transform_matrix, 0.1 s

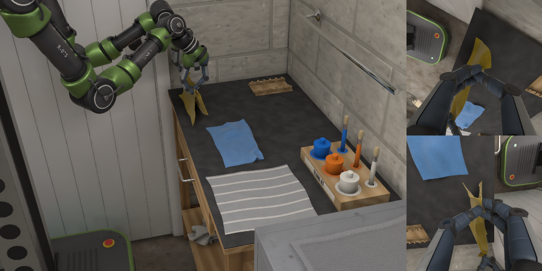R 549 82 929, 0 0 -100, -100 4 0, 0, tips 0 7 140, 12 19 144, -12 17 145. L 535 247 931, -1 0 -100, 94 34 -1, 0, tips 0 7 141, 12 5 144, -12 -2 141. Base. Camera 279 -1358 1649, 16 83 -53, 97 -22 -5
right matrix: -0.038 -0.999 0.002 0.549 -0.999 0.038 0.001 0.082 -0.001 -0.002 -1.000 0.929; gripper: 0.000; thumb: 0.000 0.007 0.140; index: 0.012 0.019 0.144; middle: -0.012 0.017 0.145
left matrix: -0.338 0.941 -0.012 0.535 0.941 0.338 -0.002 0.247 0.002 -0.012 -1.000 0.931; gripper: 0.000; thumb: 0.000 0.007 0.141; index: 0.012 0.005 0.144; middle: -0.012 -0.002 0.141
base: 0.000 0.000 0.000

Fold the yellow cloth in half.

right matrix: -0.038 -0.999 -0.002 0.522 -0.999 0.038 -0.001 0.073 0.001 0.002 -1.000 0.940; thumb: 0.000 0.023 0.129; index: 0.012 0.005 0.139; middle: -0.012 -0.002 0.138
left matrix: -0.338 0.941 -0.016 0.509 0.941 0.338 -0.003 0.238 0.002 -0.017 -1.000 0.942; thumb: 0.000 -0.009 0.132; index: 0.012 0.020 0.134; middle: -0.012 0.006 0.137
